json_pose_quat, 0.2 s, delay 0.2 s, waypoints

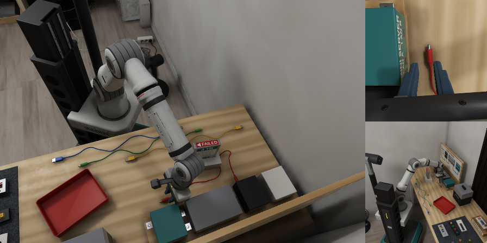R 463 -384 63, -18 -16 -97, -63 77 -1, 23. Base. Camera 499 -635 940, -7 55 -84, 96 26 9
{"arm": {"position": [0.463, -0.384, 0.063], "rotation": [0.110, 0.333, -0.935, 0.044], "gripper": 0.023}, "base": [0.000, 0.000, 0.000]}

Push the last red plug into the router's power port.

{"arm": {"position": [0.453, -0.385, 0.028], "rotation": [0.104, 0.325, -0.939, 0.043]}}
